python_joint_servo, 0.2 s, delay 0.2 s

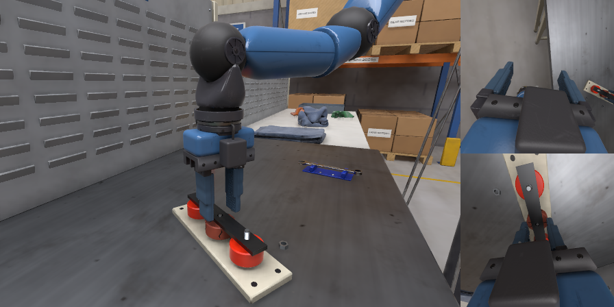R joints -19 42 45 0 -87 -87, 631 -26 62, 0 0 -100, 96 27 0, 38. L joints 28 8 137 0 -115 5, 444 408 284, 45 24 -86, 53 -85 4, 94. Torso joints 785. Base. Camera 722 308 248, -29 -91 -28, -95 31 0
right.servo_j([-0.333, 0.726, 0.783, -0.001, -1.513, -1.516])
right.gripper.move(0.038)
left.servo_j([0.484, 0.143, 2.398, -0.005, -2.011, 0.083])
left.gripper.move(0.094)
torso.move(0.785)
base.move(0.000, 0.000, 0.000)

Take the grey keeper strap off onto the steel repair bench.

right.servo_j([-0.333, 0.734, 0.738, -0.001, -1.474, -1.516])
